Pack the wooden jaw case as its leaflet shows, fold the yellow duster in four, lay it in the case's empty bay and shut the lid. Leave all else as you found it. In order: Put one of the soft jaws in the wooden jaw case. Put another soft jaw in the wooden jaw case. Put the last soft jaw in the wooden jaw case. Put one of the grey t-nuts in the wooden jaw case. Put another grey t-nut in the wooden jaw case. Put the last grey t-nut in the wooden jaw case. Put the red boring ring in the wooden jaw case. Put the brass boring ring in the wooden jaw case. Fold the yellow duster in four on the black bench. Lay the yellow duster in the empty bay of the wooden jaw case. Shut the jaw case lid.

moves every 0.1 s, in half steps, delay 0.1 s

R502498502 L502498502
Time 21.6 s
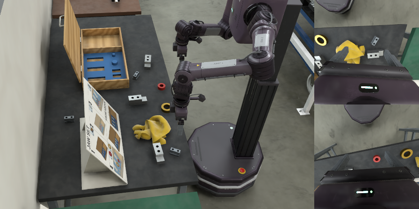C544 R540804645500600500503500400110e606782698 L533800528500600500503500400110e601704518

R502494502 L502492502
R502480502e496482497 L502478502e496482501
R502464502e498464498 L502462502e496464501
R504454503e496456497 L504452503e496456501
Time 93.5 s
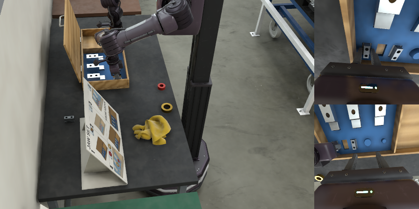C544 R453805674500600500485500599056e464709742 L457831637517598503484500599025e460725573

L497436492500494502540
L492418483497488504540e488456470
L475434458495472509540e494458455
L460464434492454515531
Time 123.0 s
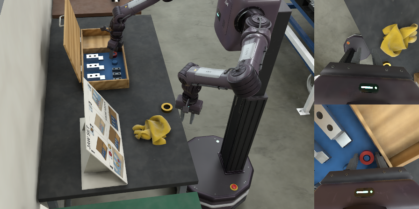C544 R445831694484599506536500593050e520722691 L543803537501600500407501536032e578696484

R506434497
R511412491500500500540
R529424466500502500500
R551454436500504500500
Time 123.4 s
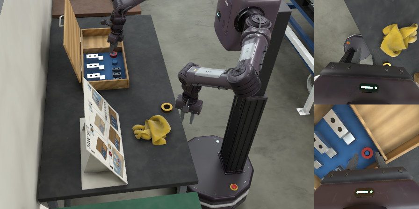C544 R446818693483598506536500593050e522713702 L543803537501600500407501536032e578696484

R564478418500504500500
R568492412e503498506
R568500412500504498500e499504496
R566500414e495510489
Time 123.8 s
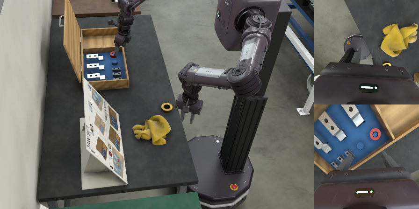C544 R459812676483598507538500592090e526710709 L543803537501600500407501536032e578696484

R566500414498504500500e490510483
R568500414498504500500
R568498414500504500500
R568498414500504500500
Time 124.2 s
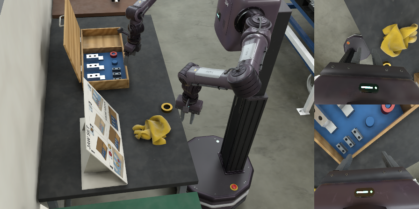C544 R473812657484598507541500591090e524712707 L543803537501600500407501536032e578696484

R566498416500504498500
R566500416500504498500
R566500414500504500500
R568500414500504500500e475510432
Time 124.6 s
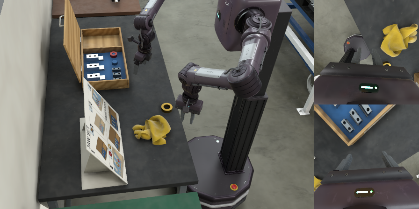C544 R488812638484598508544500590090e521716698 L543803537501600500407501536032e578696484

R568498414500504500500e469490419
R566498416500504500500e466474409
R568498414500504500500e469468399
R568498416500504500500e478468392
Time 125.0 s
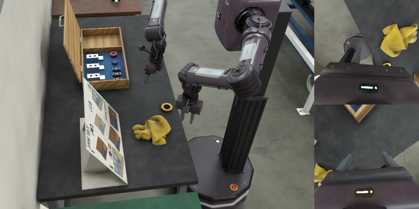C544 R503812619484598508547500588090e515715681 L543803537500600500407501536032e578696484

R568498416500504500500e490476392
R566500418500504498500e502484393
R563504424500504498500e513500401
R556512431498504500500e521518420
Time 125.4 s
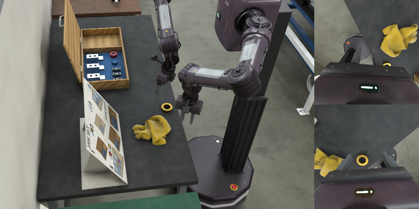C544 R517812599485598509549500587090e512710657 L543804536500600500407501536032e578696484

R538530455e521528446
R516544484
R504540499500500500500
R502526502
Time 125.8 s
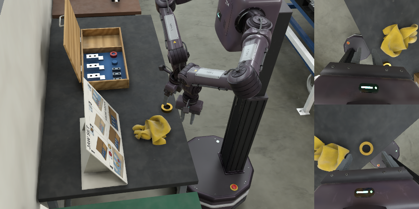C544 R525819589485598509551500586090e516715644 L543804536500600500407500536032e578696484

hold
R502502502
hold
hold
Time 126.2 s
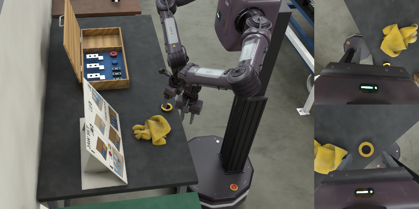C544 R525822589485598509551500586090e517717643 L543804537500600500407501536032e578696484

hold
hold
R499498504
R499498506
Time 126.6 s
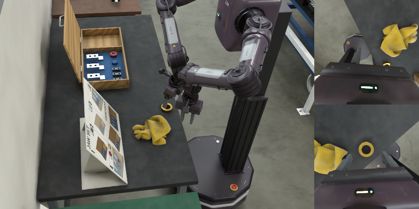C544 R525822589485598509551500586090e517717644 L543804537501600500407501536032e578696484

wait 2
R502500502
hold
R502504502
R500512502
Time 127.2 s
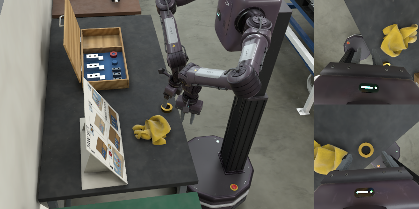C544 R525822589485598509551500586090e517717644 L543804537500600500407501536032e578696484

R497524504
R495536503
R494542503
R495540505
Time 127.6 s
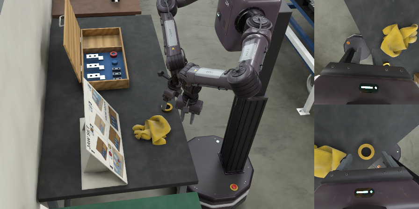C544 R524828589485598509551499586090e519720643 L543804537500600500407501536032e578696484

R497532506
R497520504
R499510504
R502504502
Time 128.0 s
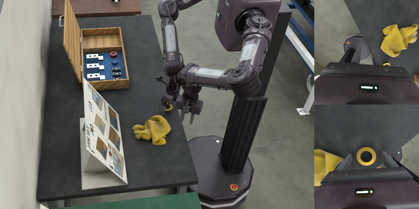C544 R523835590485598509551499586090e520723643 L543804537500600500407501536032e578696484

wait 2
R502498502500500500460
R502498502500500500460
R502498502500500500460
hold
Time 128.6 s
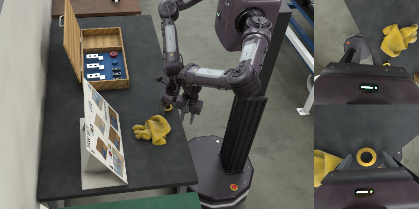C544 R523836590485598509551499586090e521724643 L543804537500600500407501536032e578696484

hold
R502498502498500500460
R502498502498500500460
R502500502500500502490
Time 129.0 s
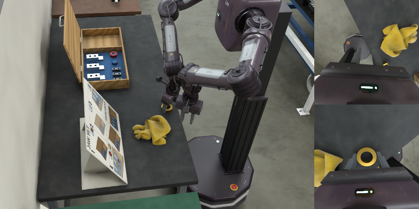C544 R523836590485599509551500586057e521724643 L543804537500600500407501536032e578696484

R502500502500500502490
R502500502500500500490
hold
hold
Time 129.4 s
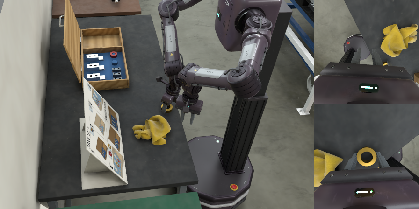C544 R523836590485598509551500586057e521724643 L543804537500600500407500536032e578696484

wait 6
R502482502
R502460502
R500430502e481462509
R497408508e474444515
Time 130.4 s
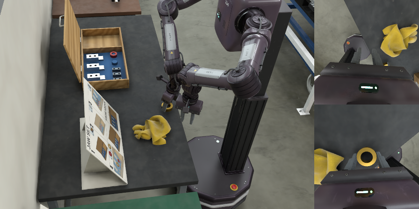C544 R523832590485598509551500586057e519722644 L543804537501600500407501536032e578696484

R483408524
R466426546500498500500
R447458565500496500500
R435484580500496500500
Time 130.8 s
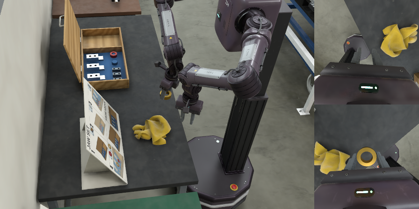C544 R519814595485598508551500586057e513710652 L543804536500600500407500536032e578696484

R432498586500496500500
R432498586500494500500
R432498584500494500500
R430496583500496500500e503474565
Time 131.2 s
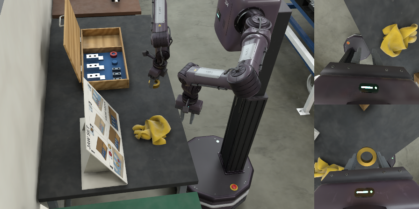C544 R503812613485599508547500588057e511705670 L543803537501600500407501536032e578696484

R432496584500496500500
R430496583500496502500
R432498584500496502500
R432498584500494500500
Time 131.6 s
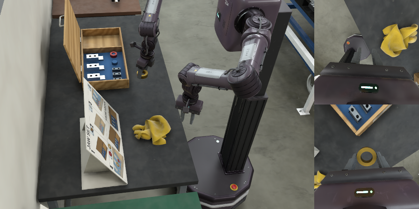C544 R488812631484599508544500590057e512700685 L543804537500600500407501536032e579696484

R430498583
R430496583500496502500e512504532
R432496582500494502500e512506530
R434498582
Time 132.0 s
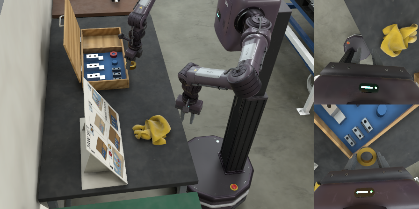C544 R472812649484599507541500591057e515699694 L543803537500600500407501536032e578696484

R435496580500496500500
R437496574502496500500
R444500567502496502500
R454506556500496502500
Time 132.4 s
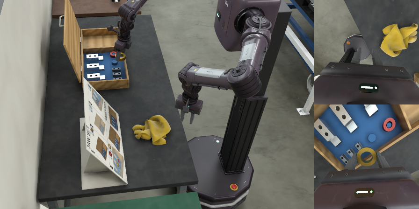C544 R457812667484599507537500593057e517699698 L543803537500600500407501536032e579696484

R471522538
R487536518
R497538506
R502530500
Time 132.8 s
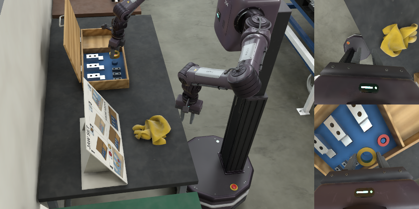C544 R449818676484599506536500593057e516704695 L543803537500600500407501536032e579696484

R504518499
R504510501
hold
hold
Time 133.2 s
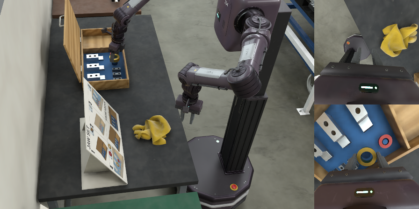C544 R449823676484598506536500593057e516708693 L543803537501600500407501536032e579696484

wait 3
R504496499
hold
R504496499
hold
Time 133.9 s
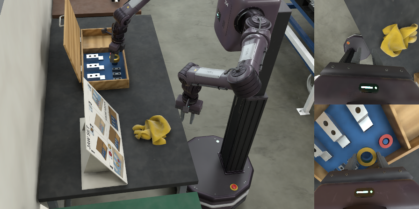C544 R449823675484598506536500593057e516708692 L543803537501600500407501536032e579696484

hold
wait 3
R502500500
R502504500
R502506498
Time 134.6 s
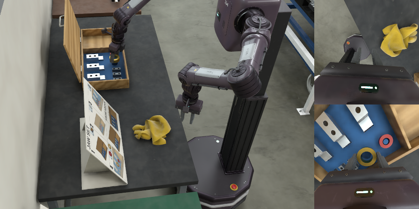C544 R449824675484598506536500593057e516708692 L543803537501600500407501536032e579696484

R502506500
R502506500
R504508501
R504508501
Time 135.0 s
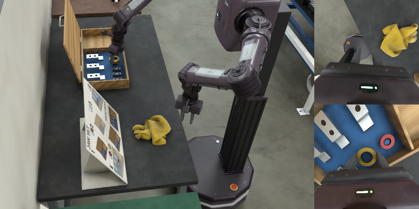C544 R449826675484598506536500593057e516710691 L543803537501600500407501536032e579696484

R504508501
R504508501
R502506500
R502506500
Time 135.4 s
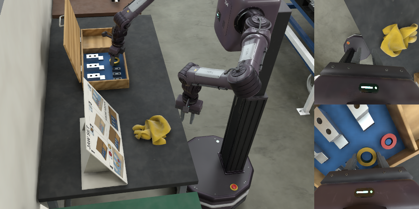C544 R449829675484598506536500593057e516712690 L543803537501600500407501536032e579696484

R504508501
R504508501
R502504500
hold
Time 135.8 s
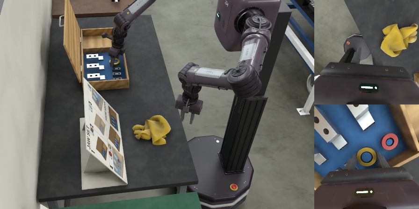C544 R449831675484598507536500593057e516714688 L543803537500600500407500536032e579696484

hold
L490508497500500500497
L477520493500498500500
L459536486
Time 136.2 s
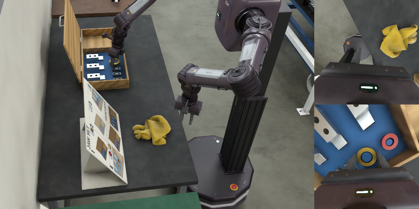C544 R449831675484598507536500593057e516714688 L541805536501600500407501536032e578696484

L446550481500496500500
L436558477500494502500
L434560477e448522529
L440558480500496502500
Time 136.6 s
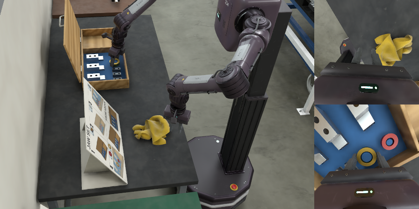C544 R449831675484598507536500593057e516714688 L529817531501600500406501533029e570700488

L450554483
L471554492
L488554500
L501546510
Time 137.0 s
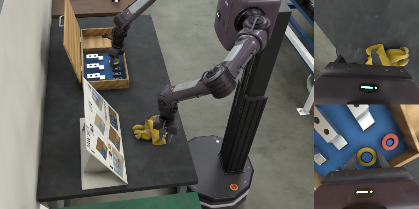C544 R448831675484598507536500593057e516714688 L519830528500600500405500531029e561706494

L504534515
L502520512
L503510510500498500500
L501504506
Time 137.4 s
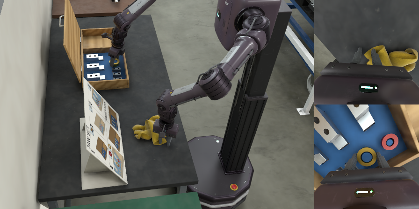C544 R448831675484598507536500593057e516714688 L519837531500600500405500531029e558712497

L504502503
hold
R504504501500500500510 L504502501500500500471
R504504501500500500509
hold
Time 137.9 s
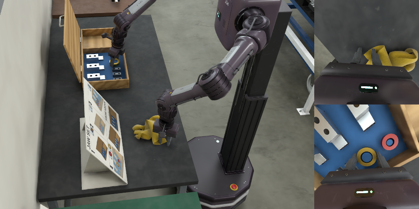C544 R448831675484598507536500593057e516714687 L519837531500600500405500530029e558712497

hold
hold
hold
R504496501500500500500
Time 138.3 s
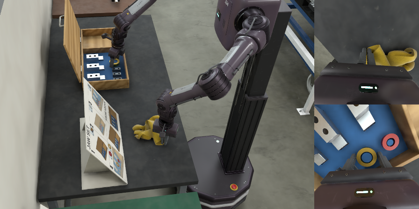C544 R448831675484598506536500593066e516714687 L519837532499600500405499530001e558712497

hold
R504498501
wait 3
R504480501 L506496499
R504460501500500500494 L506488499
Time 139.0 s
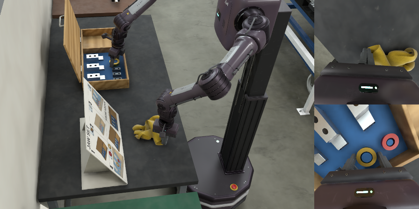C544 R449831675484598506536500593066e516714687 L519837532499600500405499530000e558712497

R506430497498502500500 L504480499
R515412492498506498500 L502474498e496484497
R542422473497518494500e502448527 L502468498
R571448453493532489500e504464519 L504464499
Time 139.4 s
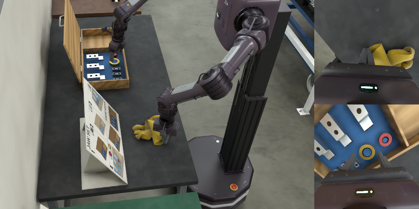C544 R450818674484599506538500593060e516704695 L519833531500600500405500530000e559709496

R582466445492538487500e504486515 L502468498
R580478444492538485500 L502474498
R569484453492532487500 L502480500
R555488463493526491500 L500484500
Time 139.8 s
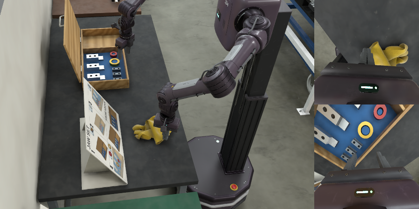C544 R466809663494600503560501580060e518699701 L520826531500600500405500531000e561706494

R538494475495518493500 L502488500
R524496487499510496500 L504490501
R513498494498504498500
R506498497498502498500
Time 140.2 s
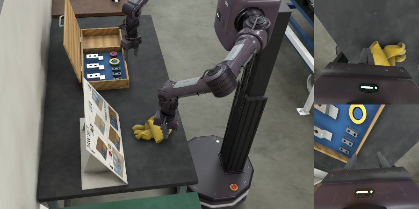C544 R474807657499600500571500570060e519699703 L520824531500600500405500530000e561704493

hold
hold
R509498493494504497530 L501484506
R519494482489508494500 L500466512
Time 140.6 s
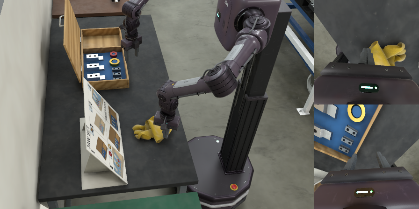C544 R475807657500600500572500569060e519699703 L520824531500600500405500530000e562704493

R525492477485508494500 L498440518
R528492473483510492500 L498420526
R533490468479514489500 L498408532e496458497
R537488465475516489500 L496406532
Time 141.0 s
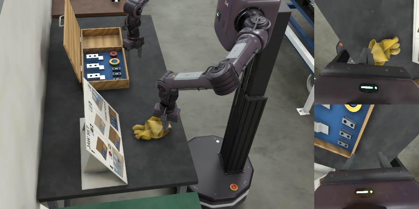C544 R479806652505599489576503564073e521700706 L519811535500600500405500530000e563700491

R540488461473516488500 L495404534
R542488457472518486500 L497404536500498498500
R540486455470518484500 L497406538
R542484455470518484500 L497406540e479452517
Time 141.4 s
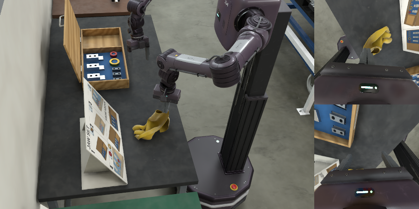C544 R487804643512594469585507553090e526703712 L518790542500600500405500530000e563691491

R543484453470520486500 L495408540e476426525
R542484455470520486500 L494408542e477414533
R540484457472518486500 L496408544500498500500e483416536
R538484459474516486500 L498408544e491420537
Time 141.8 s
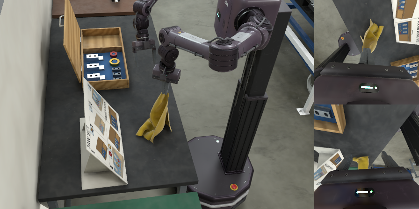C544 R496800633516583446592507538090e532707718 L516770551500600500404500530000e559676496

R536484460473516488500 L496410544e494422544
R533484462475516489500 L496414546e494430546
R528486470479514489500 L493420550500498498500e494436548
R524488475481512491500 L493430550e495442550
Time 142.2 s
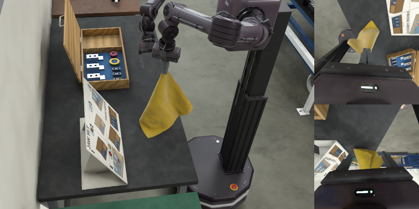C544 R504797624515569429597504525090e538711722 L515750561499600500404500529000e558659504

R519492480485508494500 L494444542e497460540
R516492484488506496500 L497456534e494476527
R512494487492506497500 L499472522e497482522
R510496489494504497500 L501484510e500484516
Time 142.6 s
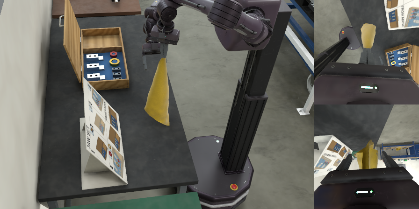C544 R508795619514559421598501518090e541713724 L513737571500600500404500528000e558649513

L502492502
R505498497
hold
hold
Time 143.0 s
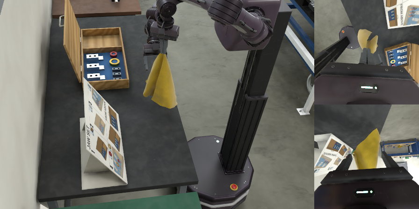C544 R508795618513557419599500516090e542713724 L513735572500600500404500528000e558647515

hold
hold
L505498497
hold
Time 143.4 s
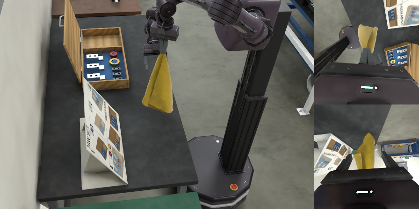C544 R509795618513557419599500516090e542713724 L513735572500600500404500528000e558647515

L505500497
hold
hold
hold
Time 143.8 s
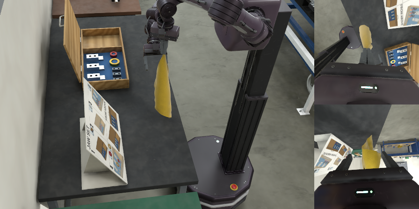C544 R509795618513557419599500516090e542713724 L513735572500600500404500528000e558647514

hold
hold
hold
hold
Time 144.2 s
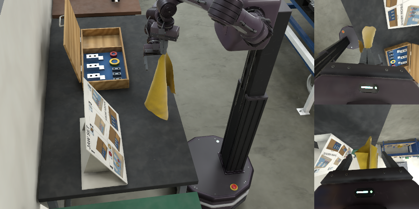C544 R509795618513557419599500516090e542713724 L513735572500600500404500528000e558647514

hold
hold
hold
hold
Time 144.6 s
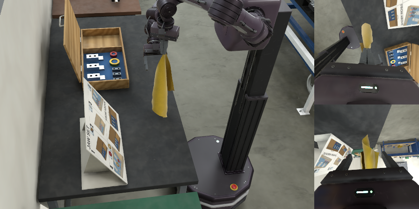C544 R509795618513557419599500516090e542713724 L513735572500600500404500528000e558647514

hold
hold
hold
hold
